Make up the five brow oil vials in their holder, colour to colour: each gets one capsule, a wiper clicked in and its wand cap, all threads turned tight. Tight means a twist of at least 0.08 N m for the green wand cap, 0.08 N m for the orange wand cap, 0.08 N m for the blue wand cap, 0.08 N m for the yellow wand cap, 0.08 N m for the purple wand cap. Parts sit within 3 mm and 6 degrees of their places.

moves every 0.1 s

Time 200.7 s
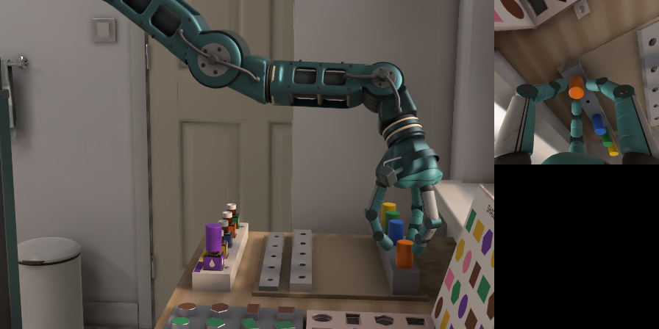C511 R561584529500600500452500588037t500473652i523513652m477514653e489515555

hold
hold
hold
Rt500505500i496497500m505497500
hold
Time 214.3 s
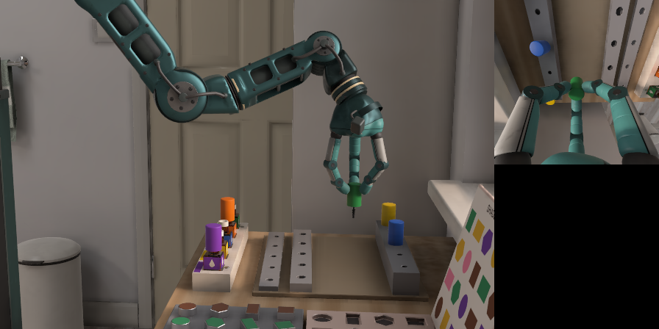C511 R545571577500600500418501558020t500481652i516509652m485509652e469533575

R444495509500484501500
R444495509500484501500
R445494510500483501500
R446494511501482501500
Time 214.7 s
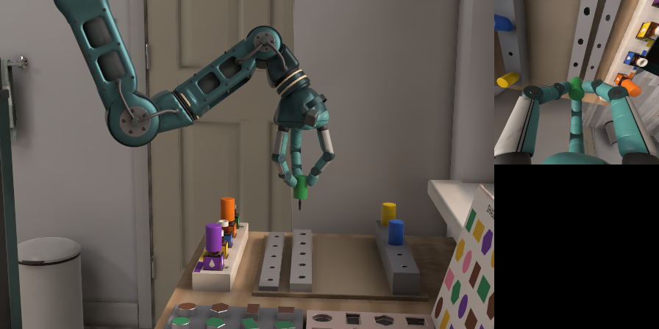C511 R521569581501600499407501536020t500481652i516509652m485509652e448542573

R447495513501481501500
R449496514500481501500
R454496515500481501500
R461496517500481501500
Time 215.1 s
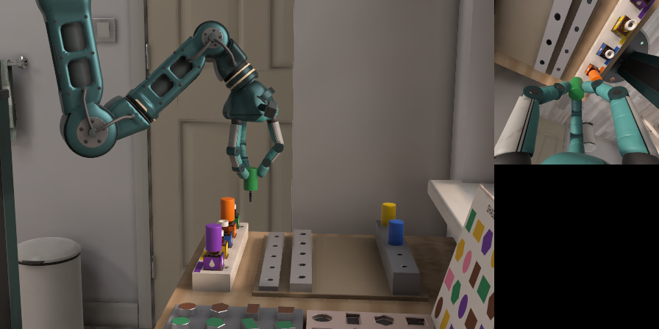C511 R500566587501600500400501508020t500481652i516509652m485509652e430546569

R473498522500481501500
R487500525500482501500
R497507521501486501500
R503513515501492501500
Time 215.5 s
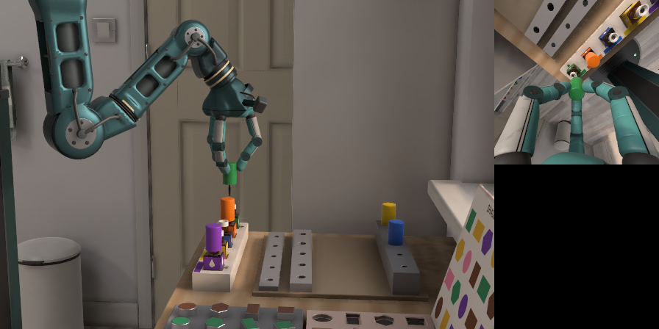C511 R492567596500600500402500483020t500481652i516509652m485509652e426546568

R502511507500496500500
hold
R500500500501500500500
hold
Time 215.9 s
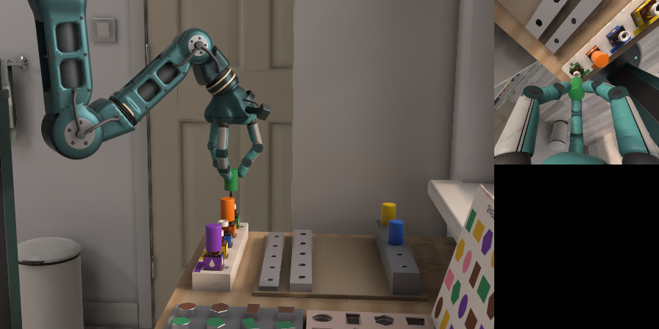C511 R493569598500600500402500479020t500481652i516509652m485509652e425546568

hold
R501501499
R501503499
R500505499
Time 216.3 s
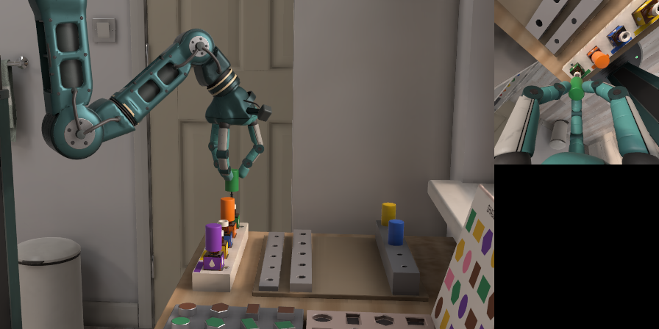C511 R493570598500600500402500479020t500481652i516509652m485509652e425546568

R500507499
R500508500
R500509500
R500509500
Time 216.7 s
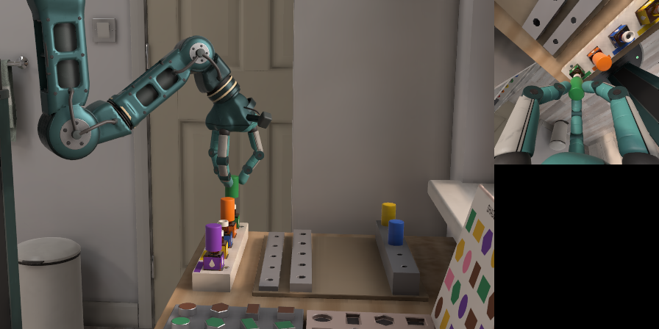C511 R493573598500600500402500479020t500481652i516509652m485509652e424546567

R500509500
R500509500
R499510500
R499510500
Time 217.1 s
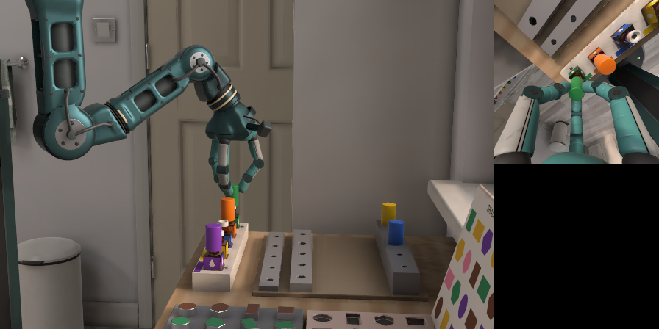C511 R493578598500600500402500479020t500481652i516509652m485509652e422546566

R500509500i488492494m513492493
R500505500i488491494
Ri488492494
Ri488492494
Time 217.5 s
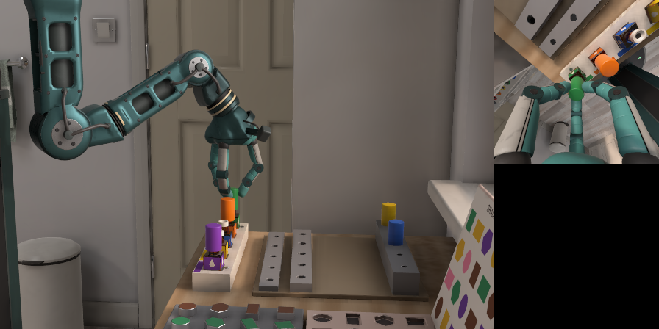C511 R493579598500600500402500479020t500481652i516509652m484509652e421546566

Ri488492494
Ri489492494
Ri489492494
R500504499500506500500i489492494
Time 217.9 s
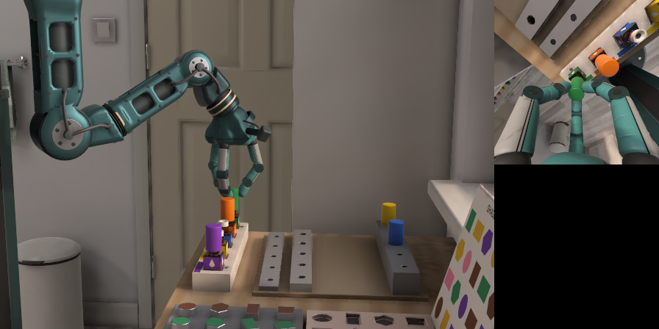C511 R493579598500600500402500479020t500481652i516509651m484509652e421546566

R500504499500517500500i489492494
R500502500500528500500i488491494
R500500500500537501500i488491494m513492493
R500500500500541501500i488491494
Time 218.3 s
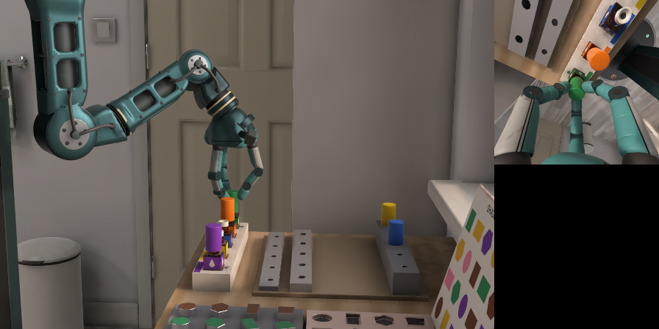C511 R493580597500600500402500518020t500481652i516509652m485509652e424546567

R501500501499542500500i488491494
R501500501499540500500i488491494
R500500500500535500500i488491494
R500500500500526500500i488491494
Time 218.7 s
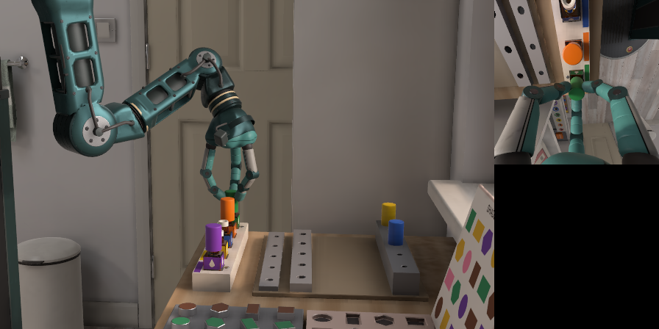C511 R493580598500600500428500569020t500481652i516509652m485509652e431546572

Ri488491493
R501500500500503500500i488491493
Ri488491493
R500500500i488491494
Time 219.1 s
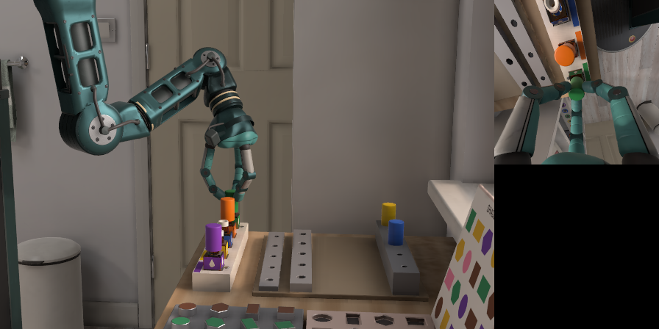C511 R493580598500600500436500577020t500481652i516509652m485509652e432545573

Ri488491494
Rt500506498i493495497m507495497
Rt500501500i499499500m501500500
Rt500499500i501500500m499500500
Rt500499500i501501500m499501500
Rt500498499i502501499m498501499
Rt500497499i502501499
Rt500494500i505503500m494503500
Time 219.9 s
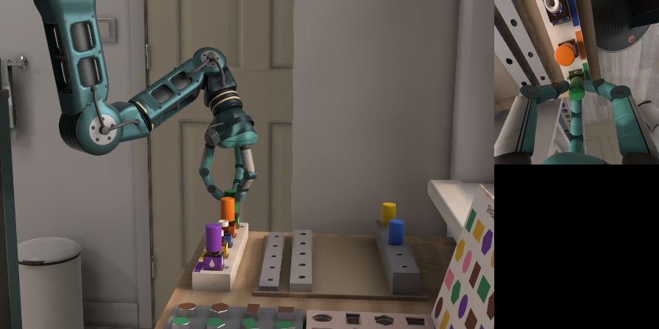C511 R493580598500600500436500577027t500477652i519511652m482511652e432545573

hold
hold
hold
hold
hold
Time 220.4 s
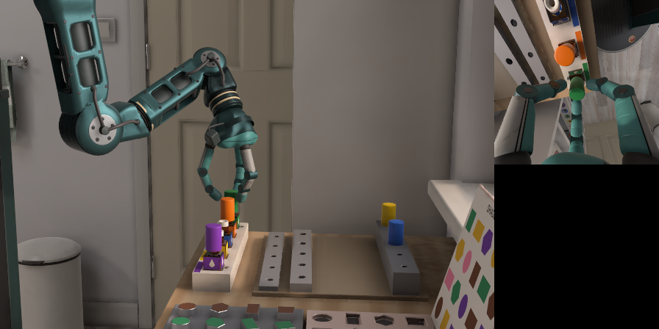C511 R493580598500600500436500577037t500473652i523513653m477513653e432545573

R500494500
R501482500
R511476499
R530480496
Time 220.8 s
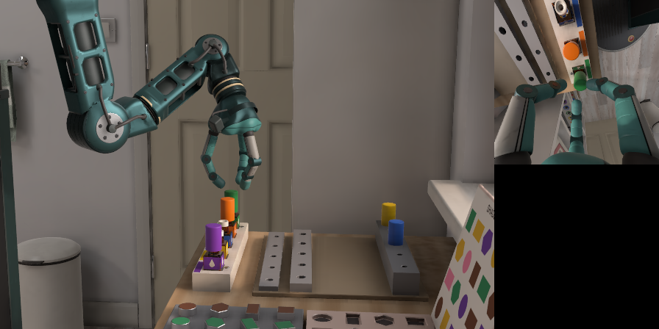C511 R496573597501600500436500577037t500473652i523513653m477513653e435545575

R546486494500499501500
R554492494499497501500
R555495493499497500500
R555497493500496499500
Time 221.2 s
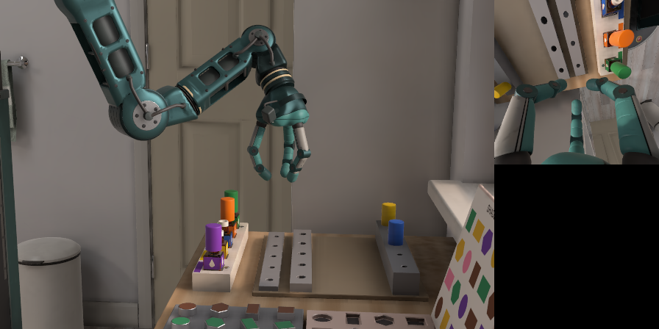C511 R519569594499600500433500575037t500473652i523513653m477513653e452540581

R555498493500495499500
R555500493500495499500
R555502494500495499500
R555504494500494499500
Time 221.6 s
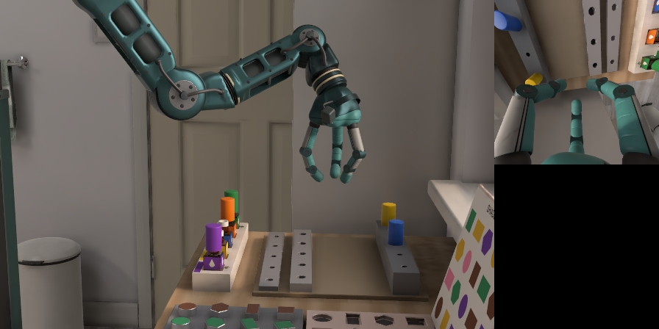C511 R543570591499600499428499569037t500473652i523513653m477513653e469531583

R555505494501493499500
R553507494501493498500
R545509495500494498500
R529514497500496499500
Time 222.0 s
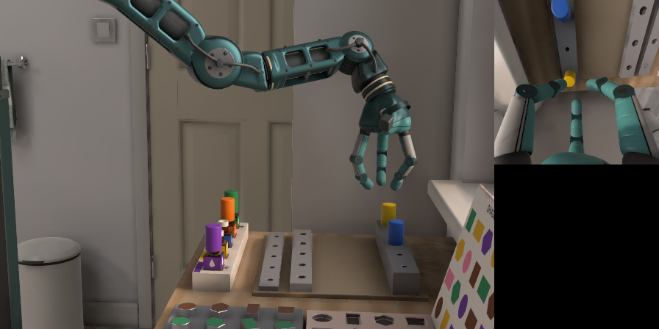C511 R564573588499600500422499562037t500473652i523513653m477513653e486518583

R515514499
R505509500
hold
hold
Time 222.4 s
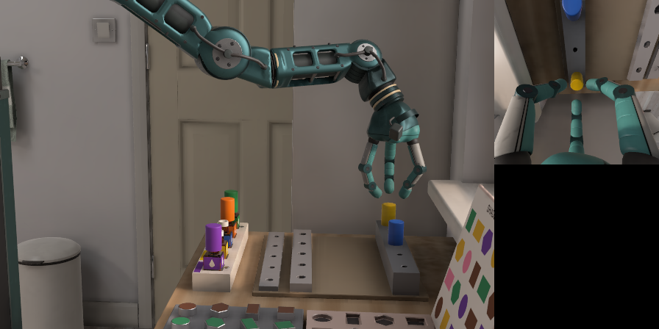C511 R567576588500600500421500561037t500473652i523513653m477513653e489514583

hold
hold
R499509501
R499517501
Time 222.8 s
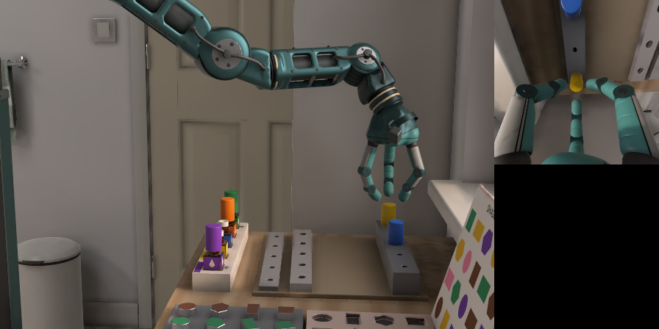C511 R566579588500600500421500561037t500473652i523513653m477513653e489514583

R500518501500499500500
R500515501
R500510500
hold
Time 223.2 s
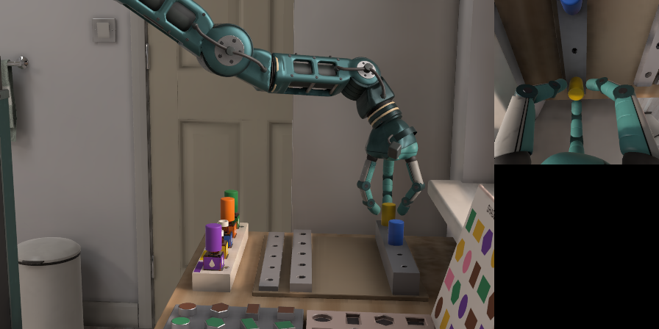C511 R566584589500600500420500561037t500473652i523513653m477513653e490512584

R500500500
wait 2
Rt500505500i495497500m505497500
hold
Rt500505500m505497500
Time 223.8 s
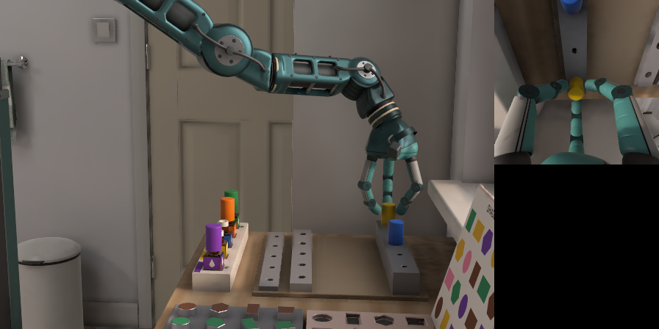C511 R566584589500600500421500561030t500477652i520512653m480512653e490512584

Rt500505500i495497500m505497500
Rt500505500i495497500m505497500
Rt500505500i495497500m505497500
Rt500502499i496498498m505497498
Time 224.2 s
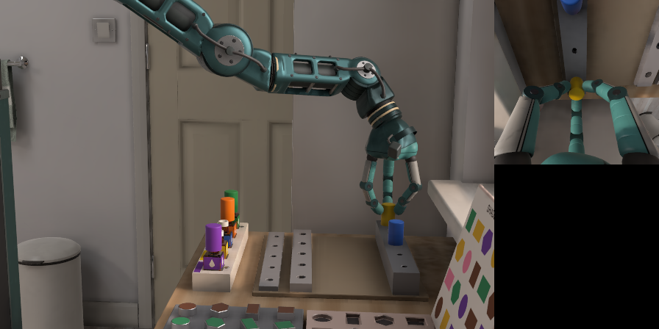C511 R566584589500600500421500561023t500480653i517510654m483510654e490512584

Rt500506496i491495494m510494494
Rt500510494i486492491m515492491
Rt500511495
Rt500510496i487492493
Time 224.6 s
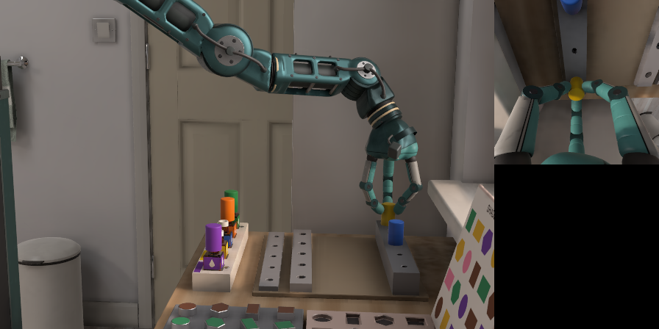C511 R566584589500600500421500561021t500481652i516509652m484509653e490512584

hold
hold
R500492500
R499484499
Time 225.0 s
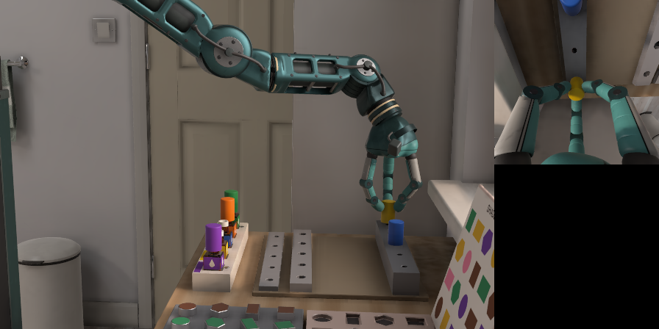C511 R566582589500600500421500561021t500481652i516509652m484509653e490513583

R493476497500499499500
R484473494500497500500
R470480489500495500500
R459489485500493500500
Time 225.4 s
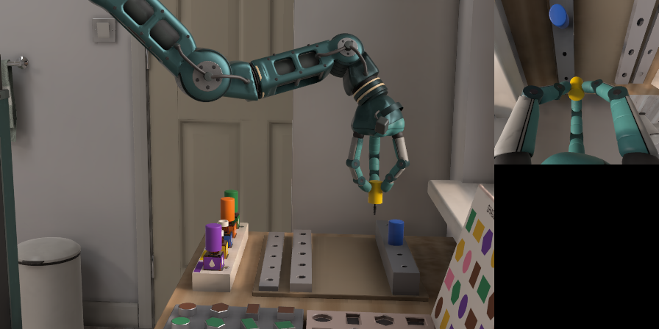C511 R557573585501600500417501556020t500481652i516509652m484509653e481523581

R453495483500492501500
R451495482500492501500
R450495481500492501500
R449495481500492501500
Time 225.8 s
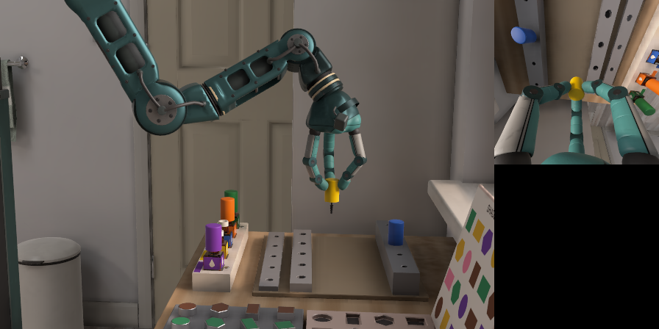C511 R536570577501600500411501546020t500481652i516509652m484509653e462537575

R450495481500493501500
R450495480500494501500
R450495480500494501500
R451495479500495501500
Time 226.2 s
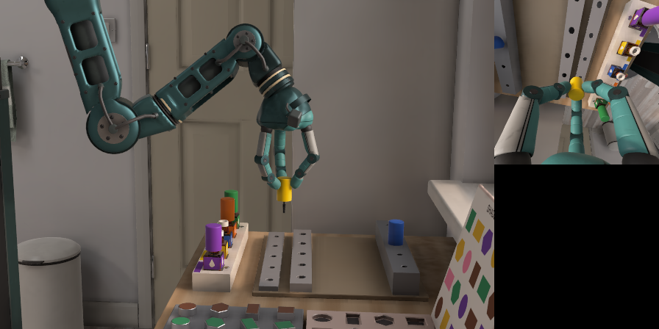C511 R514568569501600500407501537020t500481652i516509652m484509653e443544569

R452495478500496501500
R452496478500497500500
R454497476500500501500
R460499473499502501500
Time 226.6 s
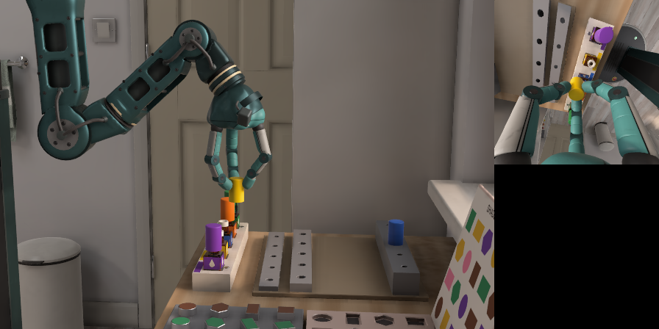C511 R493566559501600501406500535020t500481652i516509652m484509653e424546567

R473506478499503501500
R487514486500503501500
R497512493
R500505498
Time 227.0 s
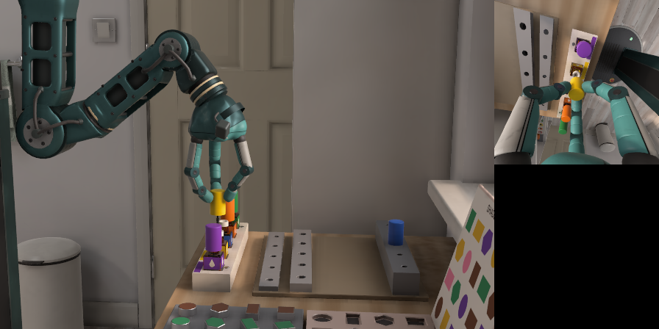C511 R488570553500600500408500538020t500481652i516509652m484509653e415546568

hold
hold
hold
R501501499
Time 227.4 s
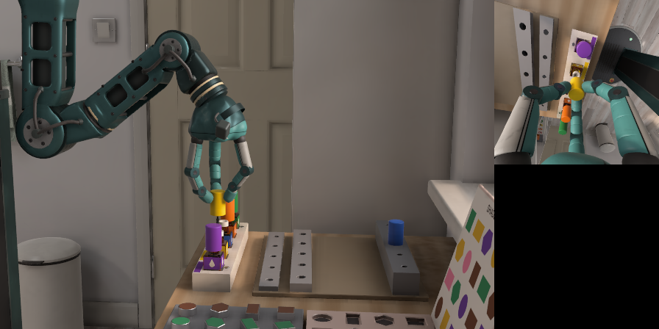C511 R488570553500600500408500538020t500481652i516509652m484509653e415546568

R502502499
R501505499
R500507499
R500508500
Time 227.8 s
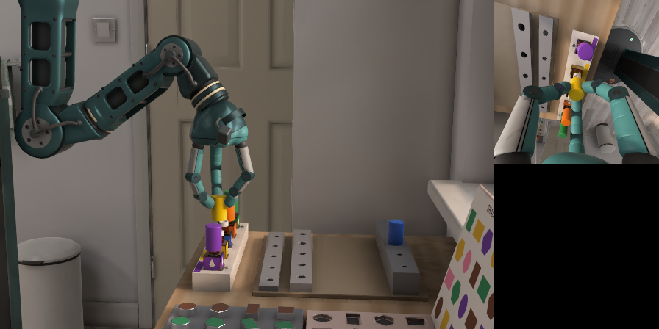C511 R488572553500600500408500538020t500481652i516509652m484509653e415545568

R500508500
R500508500
R500509500i488492494
R500510500
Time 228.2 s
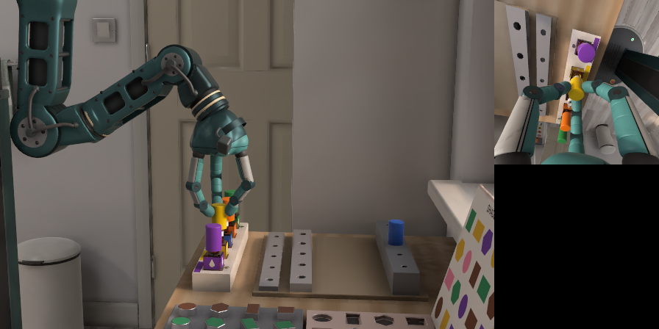C511 R488576553500600500408500538021t500481652i516509652m484509653e413545569

R500510500
R499510500500500499500
R500509500
R500505500
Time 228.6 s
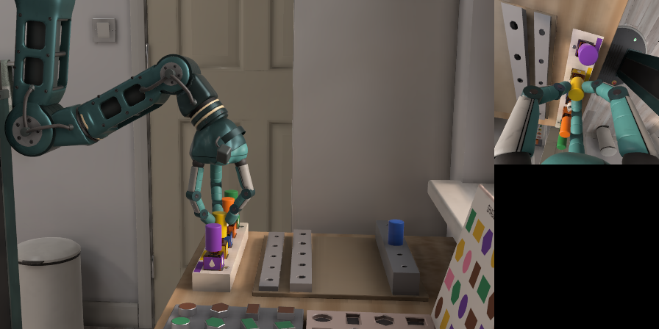C511 R488580553501600500408501538021t500481652i516509652m484509652e411545569

hold
hold
hold
R500500500500512500500
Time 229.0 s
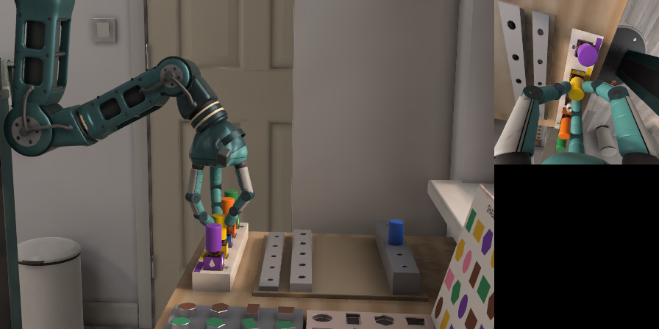C511 R488580553501600500408500540021t500481652i516509652m484509652e410545569

R500500500500526500500
R500501500500535500500
R500501500500539500500i488492493m514491492
R501501500500542501500i488492494
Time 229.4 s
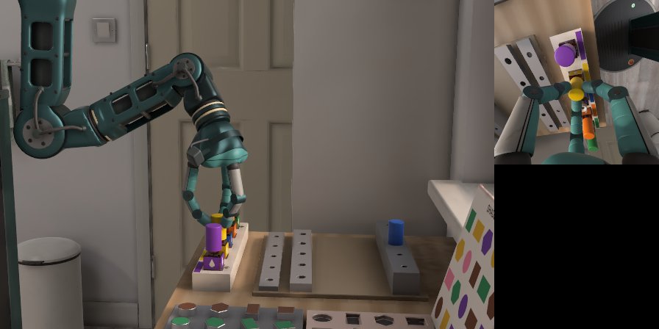C511 R488580553501600500442500581020t500481652i516509652m484509652e414545567

R501501500500542501500i488492494
R500500500500537500500i488492494m513491492
R500500500500530500500i488491494
R501500500500517500500i488491494
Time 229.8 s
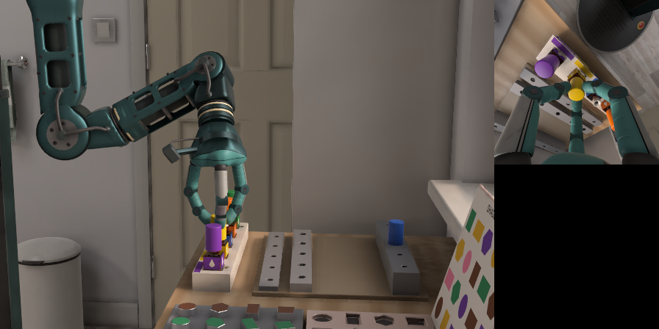C511 R488580553501600500489500599021t500481652i516509652m484509652e423546567

Ri488491494
R500500500500501501500i488491494
Ri488491494
Ri488491494
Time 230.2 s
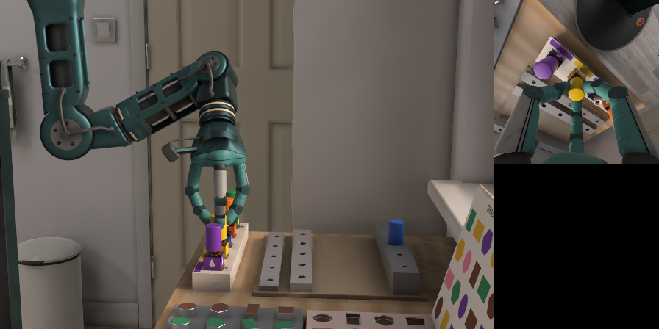C511 R488580553500600500491500600021t500481652i516509652m484509652e425546567

Rt500507497i491493496m510493495
Rt500503499i497498499m504498499
Rt500499500i501500500m499500500
Rt500499500m499501500
Rt500498500i501501500m499501500
Rt500498500i502501500m498501500
Rt500494500i505503500m494503500
Rt500495500
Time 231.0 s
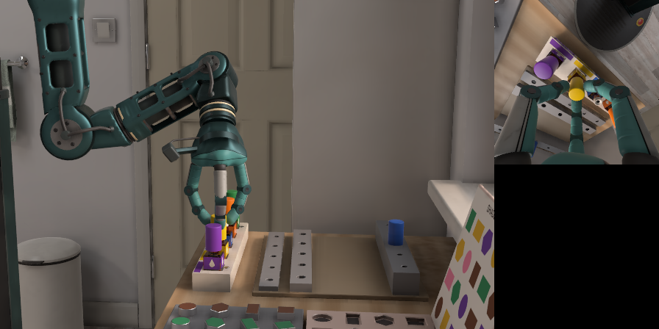C511 R488580553500600500491500600029t500477652i520511653m481511653e425546567

hold
hold
hold
hold
R500498500
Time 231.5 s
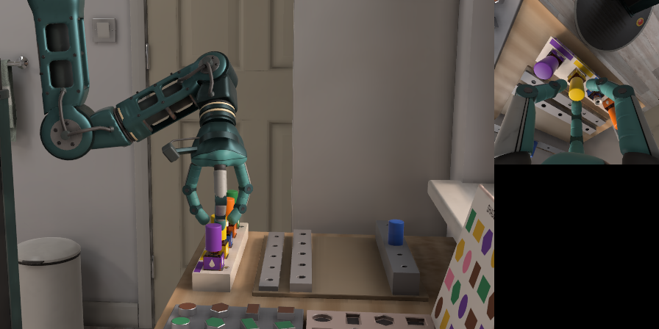C511 R488580553500600500491500600037t500474652i523513653m477513653e425546567

R500489501
R503480501500499500500
R517479501500495500500
R533482502500490500500
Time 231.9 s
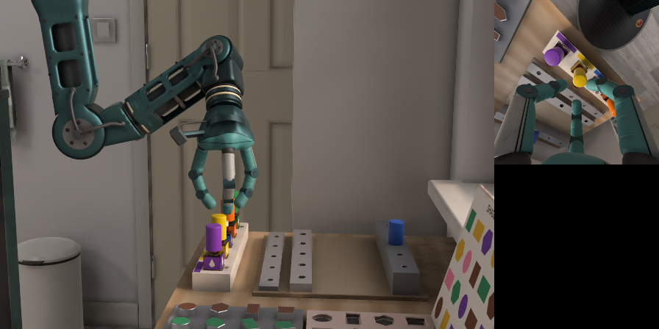C511 R493573553500600500485500599037t500474652i523513653m477513653e430546567

R545488503500488500500
R549493504500488500500
R550495504500487500500
R550496504500487500500
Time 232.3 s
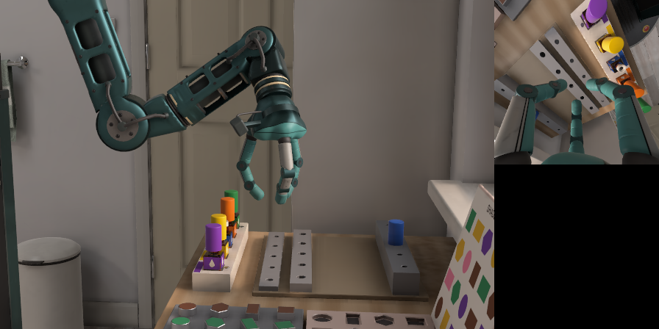C511 R515570555499600500467500594037t500474652i523513653m477513653e448542568

R550498504500488499500
R550500504500489499500
R550501504500489499500
R550502504500489499500
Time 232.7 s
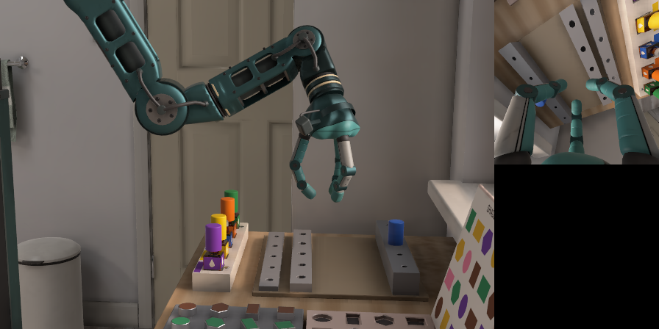C511 R537570556499600500451500587037t500474652i523513653m477513653e464536569

R549503504500490499500
R549504504500490499500
R548506504501490499500
R544507504500491499500
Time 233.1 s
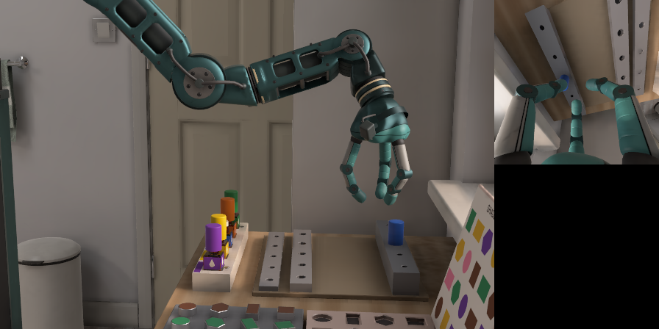C511 R558572558499600500438499579037t500474652i523513653m477513653e480525569

R530511503500494498500
R515514502500497498500
R505511500
hold
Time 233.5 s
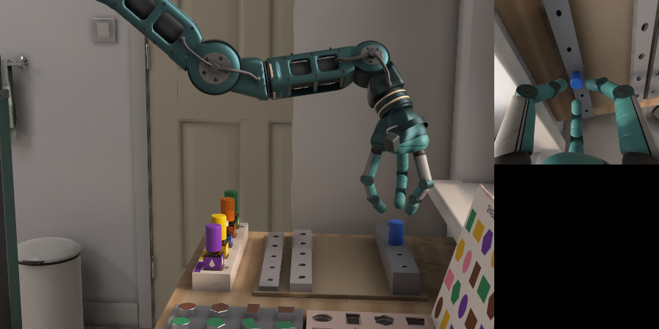C511 R564576559500600500435500576037t500474652i523513653m477513653e486519569

hold
hold
hold
hold
R500505500
